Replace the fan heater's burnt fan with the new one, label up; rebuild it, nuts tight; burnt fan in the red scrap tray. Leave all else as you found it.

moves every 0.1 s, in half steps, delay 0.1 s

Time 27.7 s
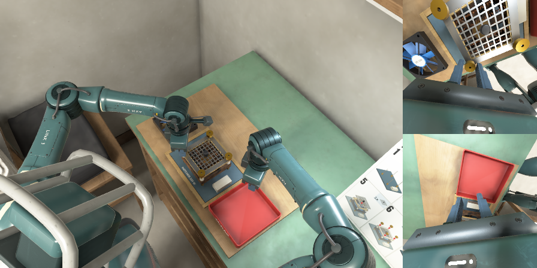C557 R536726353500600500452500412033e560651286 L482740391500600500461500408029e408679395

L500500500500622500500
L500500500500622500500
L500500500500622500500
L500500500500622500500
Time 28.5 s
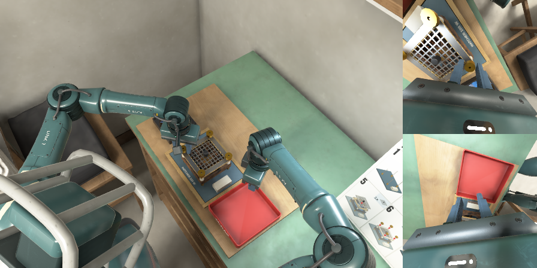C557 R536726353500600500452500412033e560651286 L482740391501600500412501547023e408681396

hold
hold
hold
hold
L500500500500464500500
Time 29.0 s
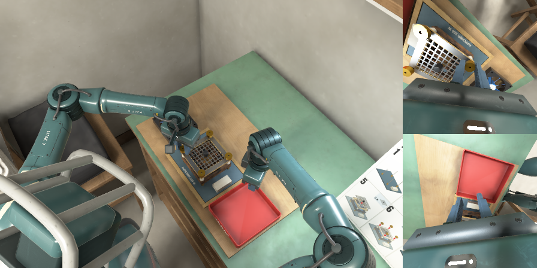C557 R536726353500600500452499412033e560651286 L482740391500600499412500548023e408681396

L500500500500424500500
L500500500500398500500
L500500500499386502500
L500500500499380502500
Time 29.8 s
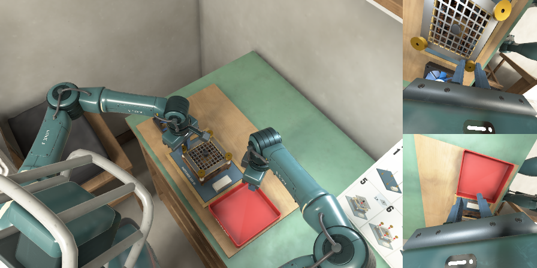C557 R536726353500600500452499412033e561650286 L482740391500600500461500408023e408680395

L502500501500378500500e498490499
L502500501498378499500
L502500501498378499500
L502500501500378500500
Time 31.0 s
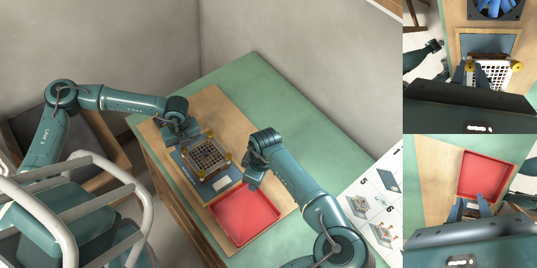C557 R536726353500600500452500412033e560651286 L482740391500600499582500557023e408676395

L500500500499402502500
L500498500500442500500
L500496500500480500500
L500494500
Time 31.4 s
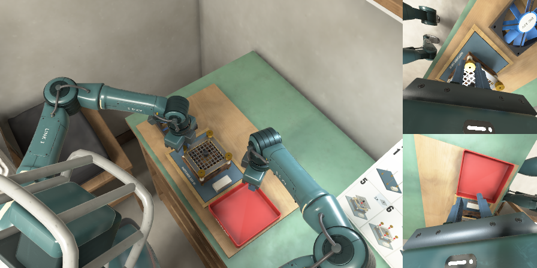C557 R536726353500600500452499412033e560651286 L482740391500600500548500587023e408674395

L500494500
hold
hold
hold
R491500515501502498500 L500484500
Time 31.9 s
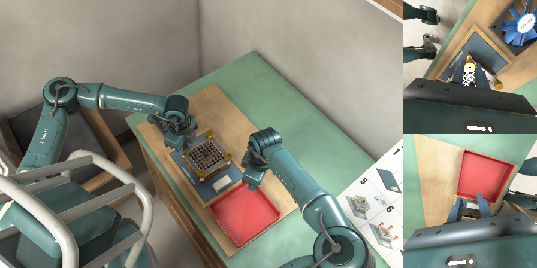C557 R536726353500600500452499412033e560651286 L482739391500600500549500587023e408674395

R479502534 L499470502500502500500
R463504562500504500500 L489460510500516500500
R450506584 L477460519500534500500
R443508596502504501500 L462474533500560500500
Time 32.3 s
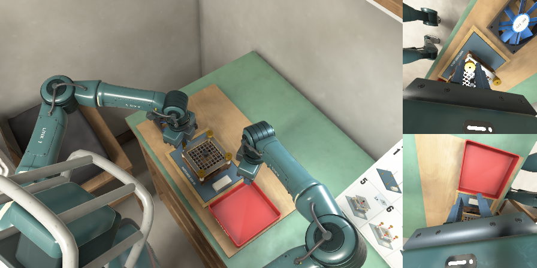C557 R531726363500600500450500413033e554651298 L481732392500600500556500583023e405671394

R445506593502506501500 L446492544502584501500
R457504572 L439502552502596501500
R473504545500504500500 L436504553500600500500
R488502521 L436502553500600500500
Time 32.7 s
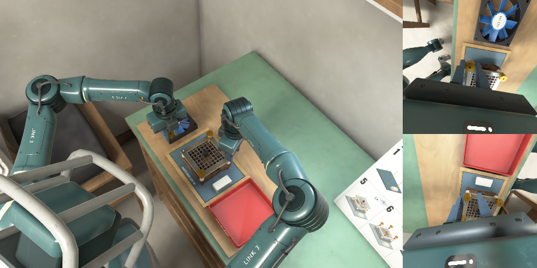C557 R521728380500600500448500415033e544655313 L469731402500600500593500536023e393674395

L438502554502602501500e445506495
L438502554502602501500
L438504554502600501500
L440516550502594501500
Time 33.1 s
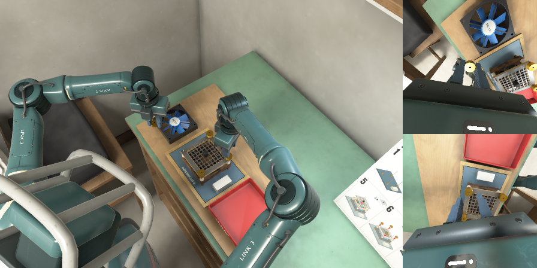C557 R520728382500600500447500415033e544655313 L456731413500600500593500463023e382676394

L446534544500586500500
L463556531500562500500
L480574518502536501500
L490584508502516501500
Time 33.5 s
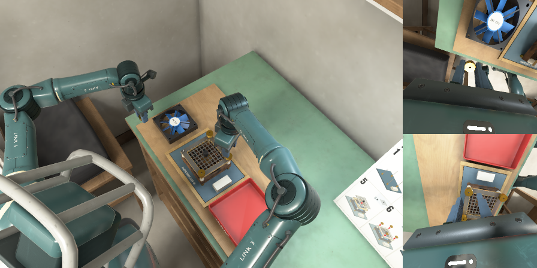C557 R520728382500600500447500415033e544655313 L445742421500600500559500419023e377682393

L496584502500506500500
L500570500e505522503
L503552499e506514501
L501532498e503506502
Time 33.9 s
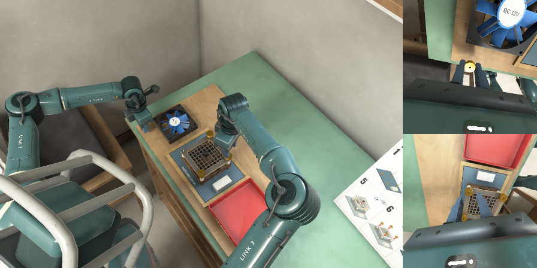C557 R520728382500600500447500415033e544655313 L445757422500600500557500418023e378687394

Re496496500 L500518500e502506501
L500506500
hold
hold
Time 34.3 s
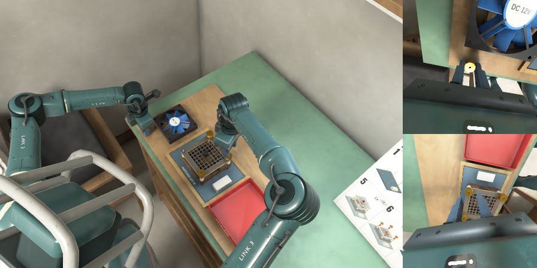C557 R520728382500600500447500415033e543654313 L445760422500600500557500418023e378688394

hold
hold
R499508502500508500500 L500502500500500500510
R500516504500518500500 L500502500500500500508
R500530504500530500500
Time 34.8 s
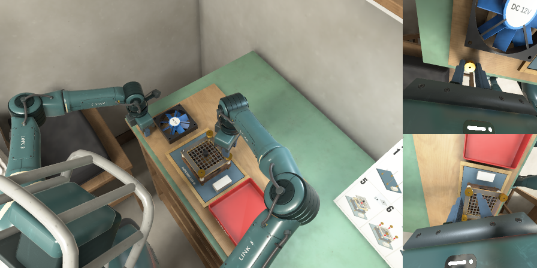C557 R520729382500600500442500419033e543655314 L445760422500600500557500418031e378688394

R500540504500538500500
R500544504500526500500
R501540503500510500500
R502528501
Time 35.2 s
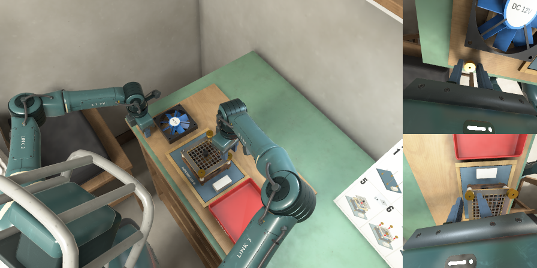C557 R520737383500600500428500430033e542658316 L445760422500600500557500418031e378688394

R500518500502500501481
hold
R500502500
hold
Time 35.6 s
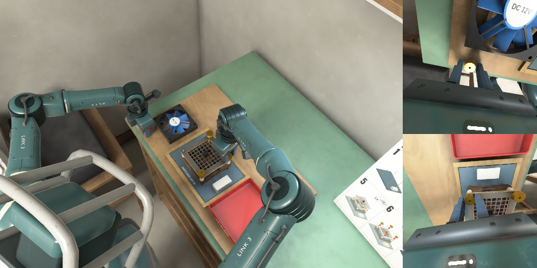C557 R520740383500600500428500431023e543659316 L445760422500600500557500418031e378688394

hold
hold
R502500501501468498500 L500482500
R502500501501432498500 L502462501500504500500
R503500499500404500500 L508444502500518500500
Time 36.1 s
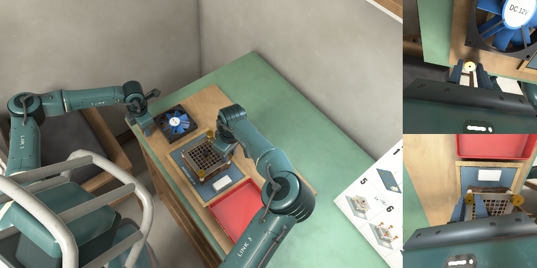C557 R519740383500600501446500416022e543661316 L445756422500600500556500417031e378686394

R503500499500388500490 L517436503500540500503
R503500499501380498500 L531446507500570500500
R504500500501378498500 L540464510500594500500
R503502502501378498500 L547474512500604500500
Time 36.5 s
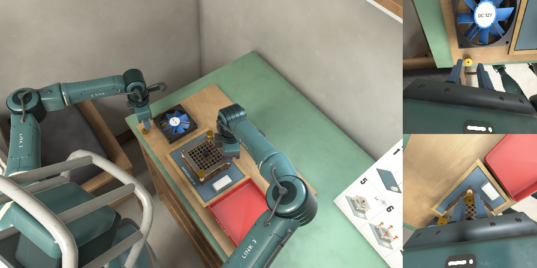C557 R519740383500600500529500404021e546665316 L451745423500600500512500401034e382683395

R503502502502380501500e508512498 L547474512502606501500
R503502502502378501500 L547476512502608501500
R503502502503378499500 L547476512500608500500
R503502502503378499500 L547476512500608500500
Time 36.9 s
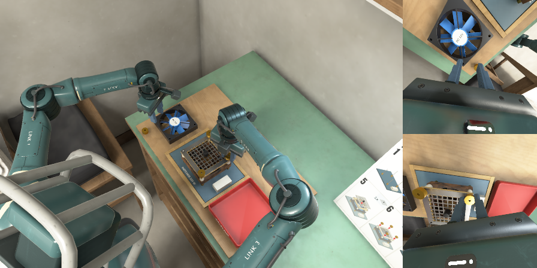C557 R519740383500600500593500463021e548668316 L461740426500600500438500422034e392682396

R503502502502380501500 L546474513502608501500
R502502504502380501500 L546476513502608501500e552484499
R501502503502378501500 L547476512500608500500
R501502503502378501500 L547476512500608500500
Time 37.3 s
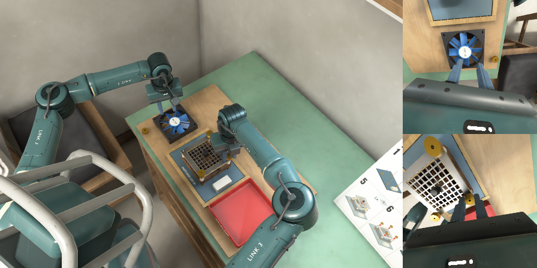C557 R520740383500600500587500550021e549672315 L471734428500600500400500490034e404679396

R501502503502378501500e504508498 L547476512502608501500
R501502503502378501500 L546476513503606499500
R500502500502380501500 L544476512501600498500
R500502500502380501500 L533482508500580500500
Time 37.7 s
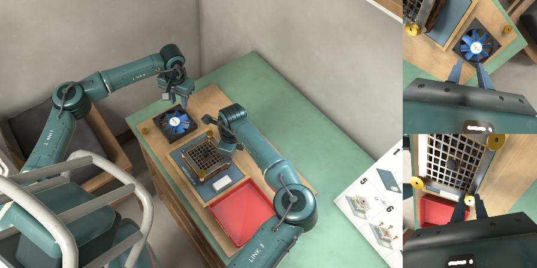C557 R520740383500600500505500600021e550674315 L481729431500600499427501568034e415678394

R500502500500378500500 L522488506502554501500
R500502500500378500500 L511494504502526501500
R500502500500378500500e503508499 L503498502500508500500
R499502497500378500500
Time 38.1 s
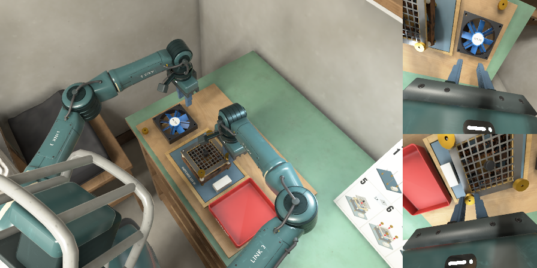C557 R520740383500600500432500574021e550676315 L483727432500600500440500580034e420677393

R499502497500382500500
R501502498500396500500
R502504497500414500510
R502504497500450500508
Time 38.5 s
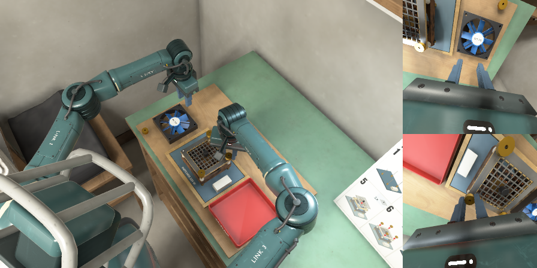C557 R520740383501600500400501506028e551678315 L483728432500600500440500580034e420677393

hold
R497498501500498500500
R500498500500506500500
R500500500500534500500e498490499
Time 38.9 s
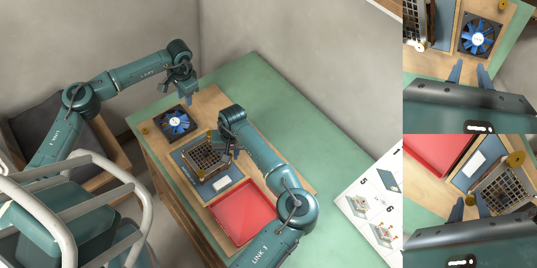C557 R520740383500600500400500503029e551678315 L483728432500600500440500580034e420677393

R500500500500566500500
R499498502500594500500
R500500500499612502500
R500500500500620500500
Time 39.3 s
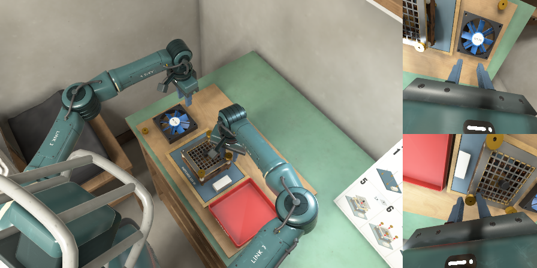C557 R520741383500600500427500568029e550677315 L483727432500600500440500580034e420677393

R500500500500620500500
R499500502500620500500e497488501
R500500500500622500500
R500500500500622500500
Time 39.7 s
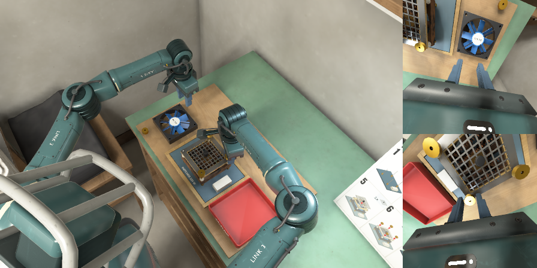C557 R520740383500600500496500600029e550674315 L483727432500600500440500580034e420677393

R500500500500622500500
R500500500500622500500e495486501
R500500500500620500500
R498500499500620500500
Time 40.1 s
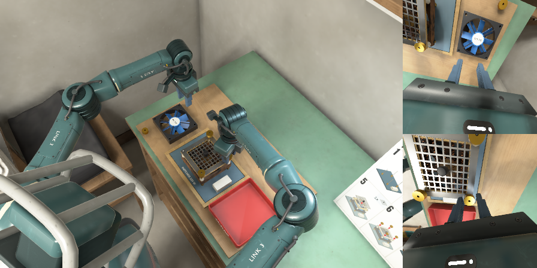C557 R520741383500600500576499565029e549672315 L483728432500600500440500580034e420678393

R500498500499622502500
R500500500499622502500
R499500502500622500500e492480502
R499500502498622499500
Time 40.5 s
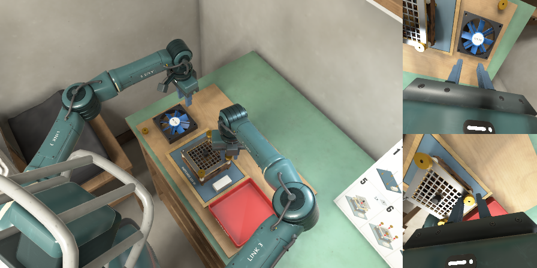C557 R520741383500600500598500481029e548669315 L483727432500600500440500580034e420678393

R500498500500622500500
R500500500500620500500
R500500500500620500500
R499500502500622500500
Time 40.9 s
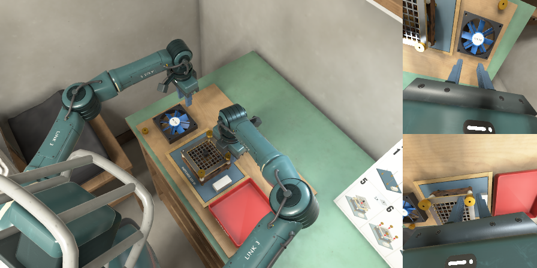C557 R520741383500600501547501412029e547666316 L483728432500600500440500580034e420677393

R500500500500622500500e487476502
R500498500499620502500
R498498499499618502500
R500500500500604500500
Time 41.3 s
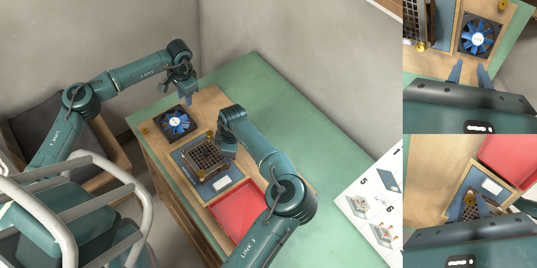C557 R520740383500600501461501408029e544662316 L483728432500600500440500580034e420677393

R500500500498584499489
R500500500499550502500
hold
R502500501500502500500
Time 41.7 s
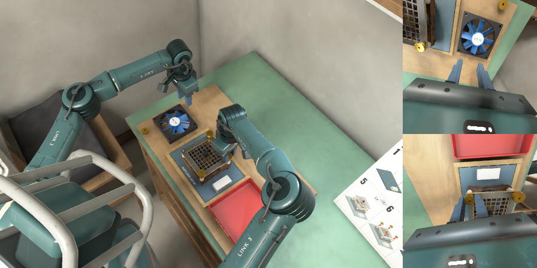C557 R520740383500600501427500431023e543660316 L483727432500600500440500580034e420677393

hold
R502500501500500500495
hold
hold
